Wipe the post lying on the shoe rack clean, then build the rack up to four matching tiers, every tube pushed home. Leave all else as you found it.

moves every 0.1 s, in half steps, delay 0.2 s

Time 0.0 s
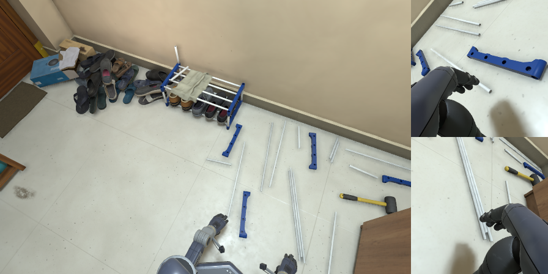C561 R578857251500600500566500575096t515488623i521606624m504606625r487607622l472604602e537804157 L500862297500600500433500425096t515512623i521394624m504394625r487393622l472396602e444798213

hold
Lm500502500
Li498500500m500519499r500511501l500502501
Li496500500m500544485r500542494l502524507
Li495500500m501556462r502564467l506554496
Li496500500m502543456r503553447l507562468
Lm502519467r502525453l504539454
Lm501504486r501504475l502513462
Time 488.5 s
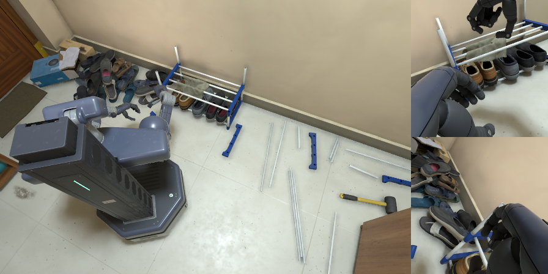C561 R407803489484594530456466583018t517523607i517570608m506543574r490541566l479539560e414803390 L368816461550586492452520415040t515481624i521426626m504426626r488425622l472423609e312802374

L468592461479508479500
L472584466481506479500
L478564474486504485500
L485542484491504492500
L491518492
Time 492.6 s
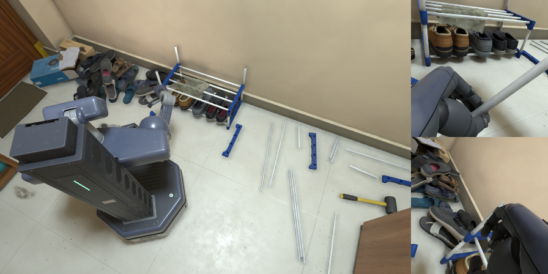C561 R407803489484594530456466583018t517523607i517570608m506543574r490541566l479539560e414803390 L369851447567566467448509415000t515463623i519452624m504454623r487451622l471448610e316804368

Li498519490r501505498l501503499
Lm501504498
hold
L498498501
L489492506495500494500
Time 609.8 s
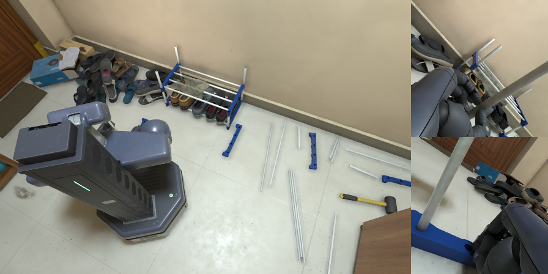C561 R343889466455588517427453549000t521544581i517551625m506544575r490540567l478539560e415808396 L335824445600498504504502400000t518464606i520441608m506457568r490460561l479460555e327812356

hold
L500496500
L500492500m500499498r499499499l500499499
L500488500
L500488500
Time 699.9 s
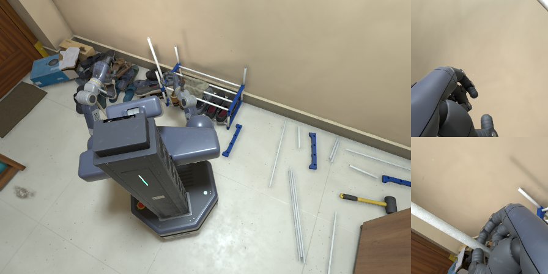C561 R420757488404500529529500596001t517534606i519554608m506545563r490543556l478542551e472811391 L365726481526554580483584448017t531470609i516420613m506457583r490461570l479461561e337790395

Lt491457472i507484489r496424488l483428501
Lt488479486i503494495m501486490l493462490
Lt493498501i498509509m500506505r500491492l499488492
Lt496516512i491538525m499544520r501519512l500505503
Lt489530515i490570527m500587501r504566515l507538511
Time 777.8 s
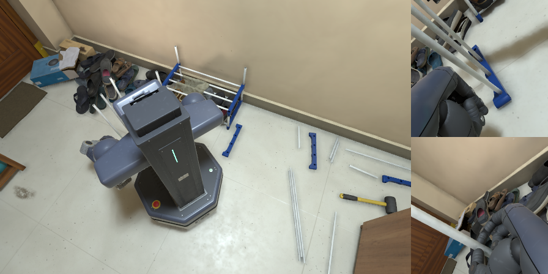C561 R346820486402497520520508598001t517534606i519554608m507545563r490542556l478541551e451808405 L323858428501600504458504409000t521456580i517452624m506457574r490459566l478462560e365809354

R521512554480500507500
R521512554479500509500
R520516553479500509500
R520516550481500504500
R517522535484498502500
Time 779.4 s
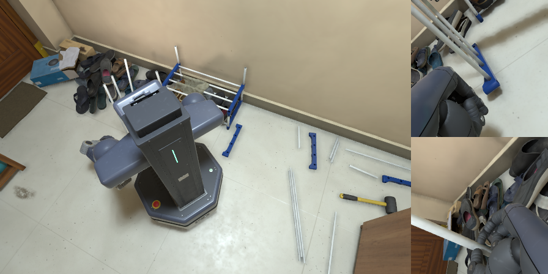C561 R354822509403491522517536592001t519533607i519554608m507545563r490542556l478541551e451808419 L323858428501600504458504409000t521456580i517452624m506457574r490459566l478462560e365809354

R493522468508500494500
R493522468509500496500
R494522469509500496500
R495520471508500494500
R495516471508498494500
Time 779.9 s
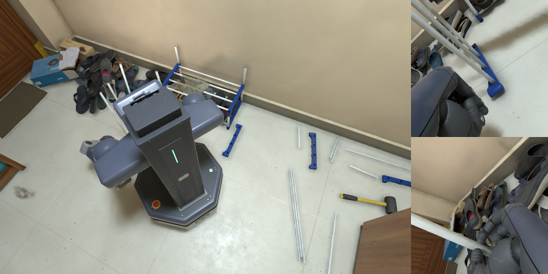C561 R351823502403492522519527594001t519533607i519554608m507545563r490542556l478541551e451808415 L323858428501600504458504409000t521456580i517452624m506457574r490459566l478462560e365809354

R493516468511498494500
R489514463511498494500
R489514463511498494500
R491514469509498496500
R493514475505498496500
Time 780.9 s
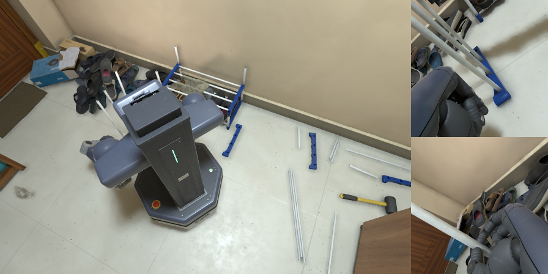C561 R348823493402493521520512597000t520534606i519554609m507545563r490542556l478541551e452809411 L323858428501600504458504409000t521456580i517452624m506457574r490459566l478462560e365809354

L488466491509496496500
L479440486518494491500
L473422481523494487500e486496488
L469410479525494486500
L467404477526492485500
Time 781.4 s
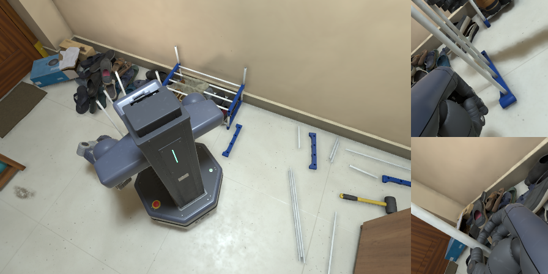C561 R348823492402493521520512597000t520534606i519554609m507545563r490542556l478541551e452809411 L320848427506599514462515409000t521456580i517452624m506457574r490459566l478462560e364809353

L466402478528490484500
L466404478529492485500
L467404477529492485500
Rt500517489i505480484 L467404477528492484500
L466404478526492485500
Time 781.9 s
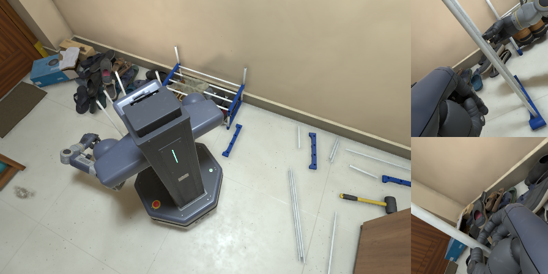C561 R348823492402493521520512597000t520534606i519554609m507545563r490542556l478541551e452809411 L312824422516591537471540413000t521456580i517452624m506457574r490459566l478462560e359807351

L467406480526492485500
L470406480528490484500e474486492
L472406486526490485500
L476406501523492487500
L480410520519492488500
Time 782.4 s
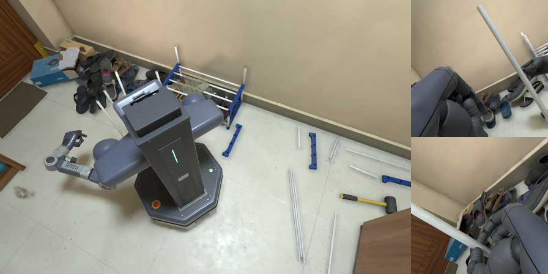C561 R348823492402493521520512597000t520534606i519554609m507545563r490542556l478541551e452808411 L303797417524575561486565425000t521456580i517452624m506457574r490459566l478462560e352804350

L485412536513492490500
L489412548510492490500
L491412554507490490500
L491412554507490490500
L491412554508492491500
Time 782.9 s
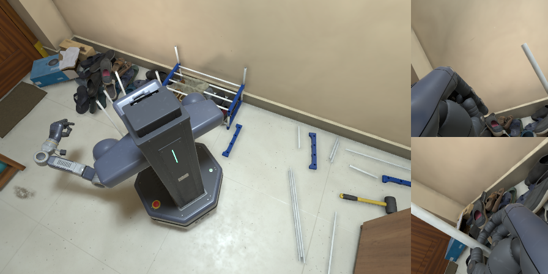C561 R348823492402493521520512597000t520534606i519554608m507545563r490542556l478541551e452808411 L298771424526562574499577436000t521456580i517452624m506457574r490459566l478462560e344799353

L494414555507492492500e464472519
L505422554504492495500
L521436551500492497500
L549458551491494502500
L571476551484496505500
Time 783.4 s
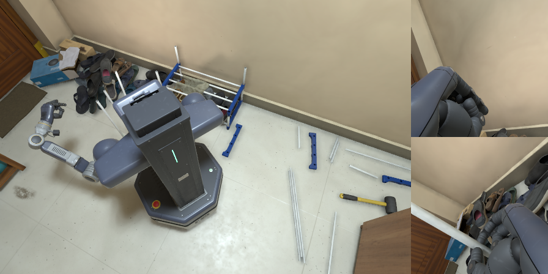C561 R348823492402493521520512597000t520534606i519554608m507545563r490542556l478541551e452809411 L296748439525556579510579440000t521456580i517452624m506457574r490459566l478462560e334792360

L587488549480496507500
L593494547477498510500
L596496548476498508500e484478519
L597496549476498508500
L597496549477500510500
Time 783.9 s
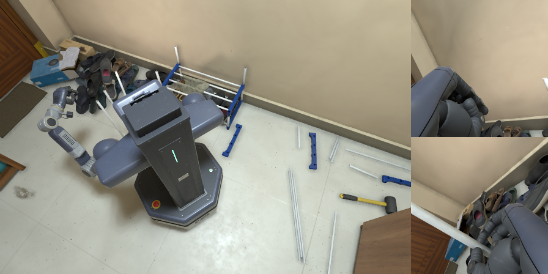C561 R348823492402493521520512597000t520534606i519554608m507545563r490542556l478541551e452809411 L315742452519569570509570429000t521456580i517452624m506457574r490459566l478462560e332789365

L597496549477500510500
L593496550476498508500
L586498550476498508500
L567502552483498508500
L547506555489500506500e502466546
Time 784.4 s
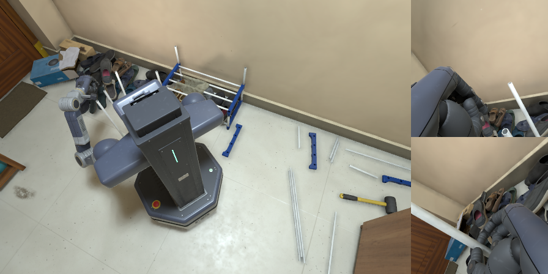C561 R348823492402493521520512597000t520534606i519554608m507545563r490542556l478541551e452808411 L341741465512584553505552415000t521456580i517452624m506457574r490459566l478462560e327778377

Rt499517490 L525510559494500502500e507478535
L507514562e510488530
L500516563
L500514563
L500514560
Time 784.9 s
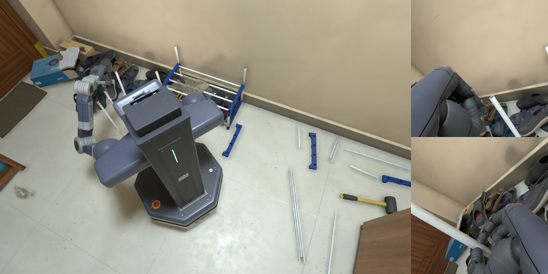C561 R348823492402493521520512597000t519534606i519554609m507545563r490542556l478541551e452808411 L352744481508590544504543410000t521456580i517452624m506457574r490459566l478462560e328769390

L498514554
L499510541
L501506527
L500502513
L500500503
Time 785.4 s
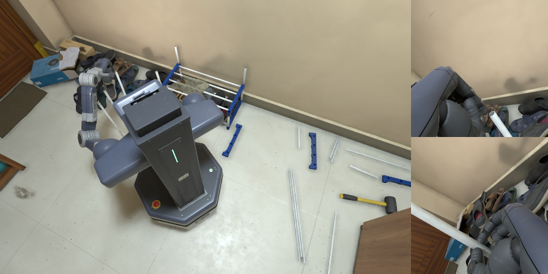C561 R348823493402493521520512597000t519534606i519554609m507545563r490542556l478541551e452809411 L352748496508590544504543410000t521456580i517452624m506457574r490459566l478462560e331767397

hold
hold
L502512499
L501524502
L501524502
L502518499
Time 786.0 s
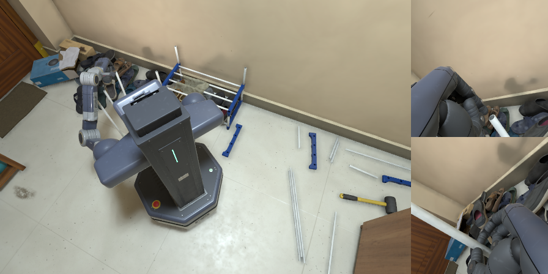C561 R348823492402493521520512597000t519534606i519554609m507545563r490542556l478541551e452809411 L352749498508589544504544410000t521456580i517452624m506457574r490459566l478462560e332768397

L500516497
L500520497i500502500
L499528496i500502500
L499532496i500502500
R499512488502500496500 L497536490i501504499
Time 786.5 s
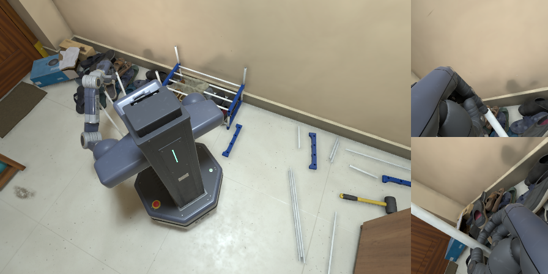C561 R348823493402493521520512597000t519534606i519554609m507545563r490542556l478541551e452809411 L352753498508589545504545411000t521456580i517450625m506457574r490459566l478462560e333771395

R499512486 L496538485i501505499
R497512482503498498500 L493536480
R496512478506498498500i505479483 L489536476
R495512474508498497500 L487534470i501511497e492514473
R494512472508498494500 L487534467i501514496
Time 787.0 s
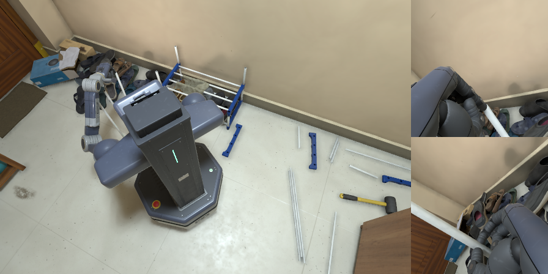C561 R348823492402493521520510597000t519534606i519554609m507545563r490542556l478541551e452809411 L352753494508588548503547412000t521456580i516444627m506457574r490459566l478462560e333774392

R493512470508498494500 L486532465i502517495
R495512474506500495500 L485530464i503520494
R495512476506500495500 L486532468i504523493
R497512482505498496500 L488530474i505528492
R500512487503498498500 L488528481i505532490
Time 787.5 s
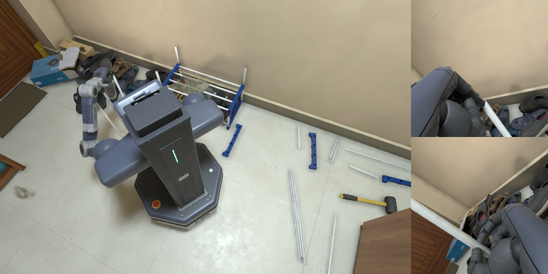C561 R346823487402494520520503598000t519534606i519554608m507545563r490542556l478541551e452809410 L349753486508587548503548412000t521456580i515436628m506457574r490459566l478462560e331777386

R501512492 L492528486
R500510493502500499500 Li496528490
R501512494 Li499501500
Li499494503
Li499493503
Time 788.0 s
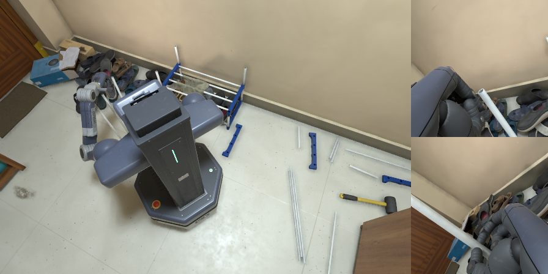C561 R345823484402494520520500598001t520534606i519554608m507545563r490542556l478541551e452809409 L347758481508589545504545411000t521457580i519462621m506457574r490459566l478462560e331780383

hold
Li500498501
L500492500i500499500
L500482500
Rt498517490i505480483 L500470497
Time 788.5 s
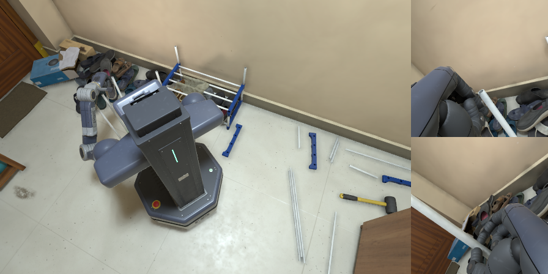C561 R346823484402494520520500598001t520534606i519554608m507545563r490542556l478541551e452809409 L347757481508589544504544410000t521456580i518453624m506457574r490459566l478462560e330779383

L498458491
L491458479i499498501
L484468459
L477482443
L471492432e485510454
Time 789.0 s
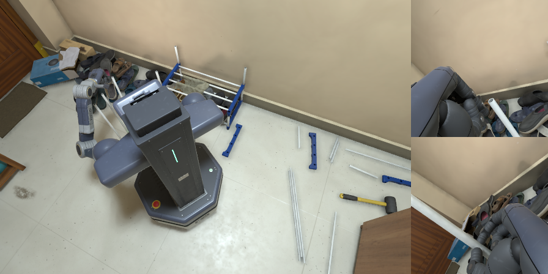C561 R346823484402494520520500598001t520534606i519554608m507545563r490542556l478541551e452809409 L346749479508589544504544410000t521456580i518455624m506457574r490459566l478462560e328774385

L473502435
L477510447
L485514464
L494516482
L498514494
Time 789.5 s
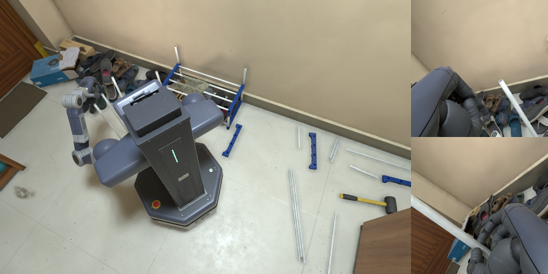C561 R346823484402494520520500598001t520534606i519554608m507545563r490542556l478541551e452809409 L339747463508589545504544411000t521456580i517454624m506457574r490459566l478462560e325777374

hold
hold
L503500500
hold
L502506499
Rt497517490 L502516496
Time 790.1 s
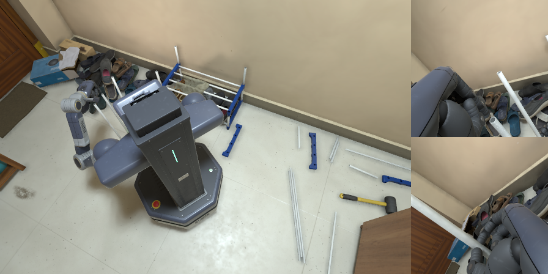C561 R346823484402494520520500598001t520534606i519554608m507545563r490542556l478541551e452809409 L338750460508589544504544410000t521456580i517454624m506457574r490459566l478462560e326780372

L502522496
L502520499
L500514500
L502510499
L500512497i500498501
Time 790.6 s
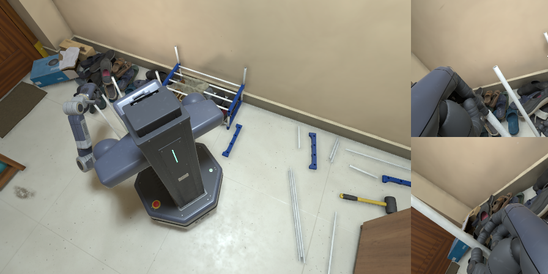C561 R345823484402494520520500598001t520534606i519554608m507545563r490542556l478541551e452809409 L339754459508589544504544410000t521456580i517454624m506457574r490459566l478462560e328783370

L500518497
L500522497
R500508500 L502524499i500503499
R498506501502500499500 L500526500i500504499
L500526503i501507498
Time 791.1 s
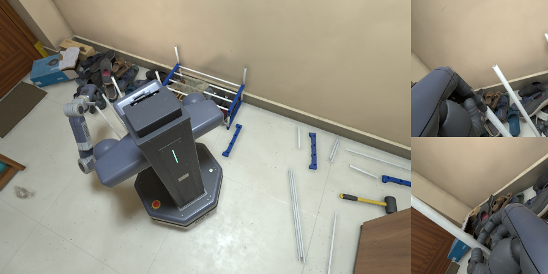C561 R346822484402494520520500598000t519534606i519554608m507545563r490542556l478541551e452809409 L339755458508588546504546411000t521456580i517447626m506457574r490459566l478462560e330785369

R500502500 Li501509497
R501502502 Li502510497
R500496500 L501524504i502511497
R500494500 Li502512496
R500494500 Li502513496
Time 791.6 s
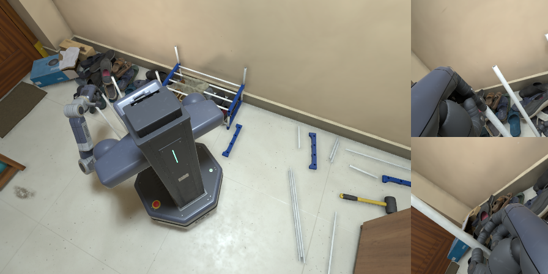C561 R345822485402494520520500598001t519534606i519554608m507545563r490542556l478541551e452809410 L338755458508588547504547412000t521456580i516445626m506457574r490459566l478462560e330786368

R502492499 L501526504
R502494499 Li501508497
hold
Li502510496
Li502511496
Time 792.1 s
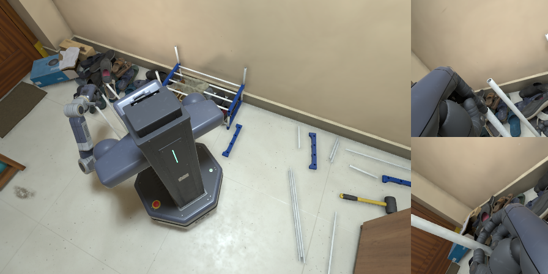C561 R345821485402494520520500598000t516534606i519554609m507545563r490542556l478541551e452809409 L339755459508588547504547412000t521456580i517449625m506457574r490459566l478462560e330786368

hold
hold
Li502512495
R498502501 Li502512495
Li502512495
Rt503516491i505479481 Li502512495
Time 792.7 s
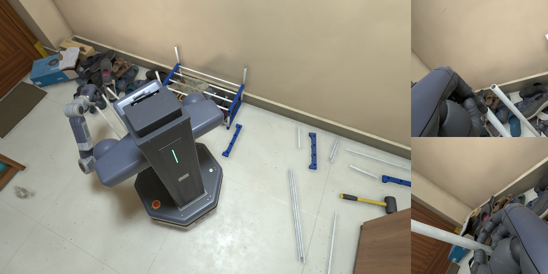C561 R345821485402494520520499598000t515534606i519554609m507545563r490542556l478541551e452809409 L338755459508588547504547412000t521456580i517450625m506457574r490459566l478462560e330786368

Li502512495
hold
R500498500 L501528504i502513495
R500496500 L501522504
R500492500 L501512504
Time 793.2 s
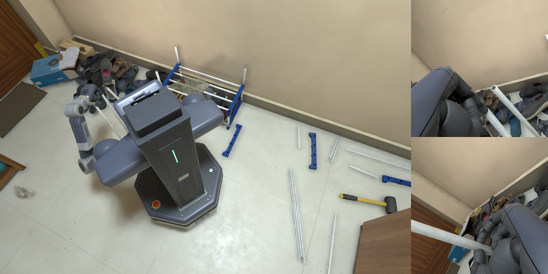C561 R345821485402494520520499598000t515534606i519554609m507545563r490542556l478541551e452809409 L339755459508588547504547412000t521456580i517451625m506457574r490459566l478462560e330786368

R500484500 L501494502
R502478499 L502474499i502510496
R502478499 L502454493i501506497
R502484499 L504446489i499497501
L503458490i499493503e479464506
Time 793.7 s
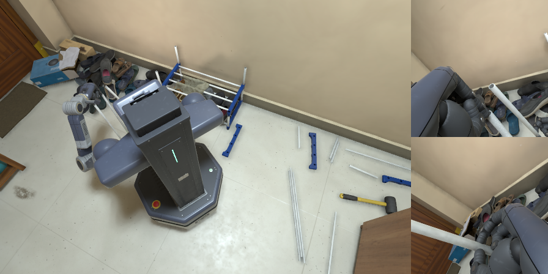C561 R345818485402494520520500598000t515534606i519554609m507545563r490542556l478541551e452809408 L338752459508589544504544410000t521457581i518459622m506457574r490459566l478462560e328782371

L501472492
L499486496i499495502
Rt504516491i505479482
hold
hold
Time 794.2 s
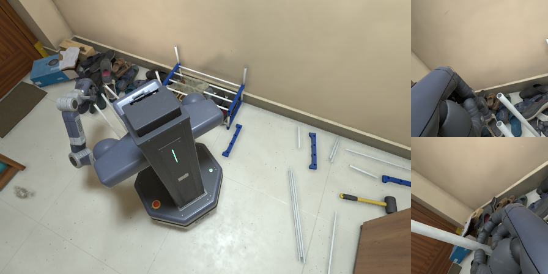C561 R345816485402494520520499598000t515534606i519554609m507545563r490542556l478541551e452809408 L338743457508589544504544410000t521456580i518454624m506457574r490459566l478462560e323775373

hold
hold
hold
R502498499 L503500498
hold
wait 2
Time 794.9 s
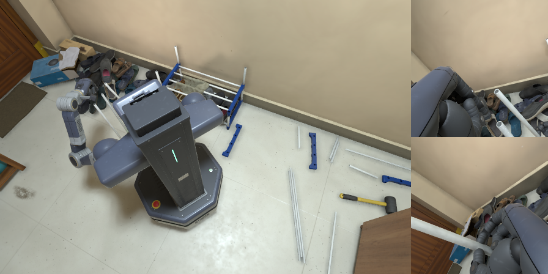C561 R345816485402494520520499598000t516534606i519554609m507545563r490542556l478541551e453809408 L339743457508589544504544410000t521456580i517452625m506457574r490459566l478462560e323775372

R504480505497496502500 L487512500498502501500
R506460511492492503500 L472526499497504502500
R507434520486486505500 L452544496497506502500
R510412523483480508500 L436562496495508504500
R511400524480476510500t504516491 L431572492495510504500
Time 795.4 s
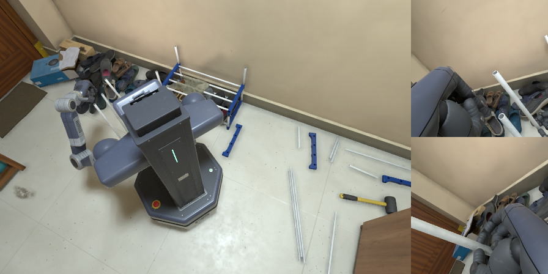C561 R346810486401494516516504599000t516534606i519554609m507545563r490542556l478541551e453809407 L334747457508590543501543410000t521456580i517452625m506457574r490459566l478462560e324776371

R511398524479476509500 L432578489495512504500
R512410526479476509500 L439584486497512502500
R512434526479474509500 L447588483497512502500
R513486528477474510500 L454592479498512501500
R512538529477474510500 L459594479498512501500e523528475
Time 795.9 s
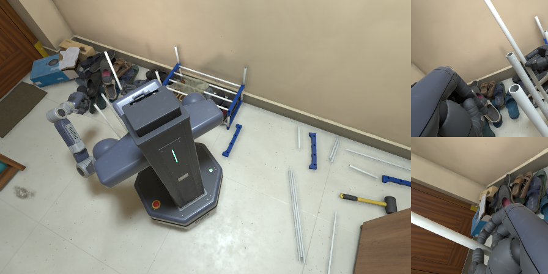C561 R348785493401486496493524597000t517534606i519554608m507545563r490542556l478541551e446806407 L316769454511592538491539408000t521456580i517452625m506457574r490459566l478462560e329786363

R512578529477474510500 L466598475500512500500e525528476
R512596529478474511500 L477598473503512500500e531530479
R511602527478474511500 L485600471503512500500e534528482
R511598524480478510500 L490600470503512500500e534526485
R508588517486484505500 L497600470504512499500e535526486
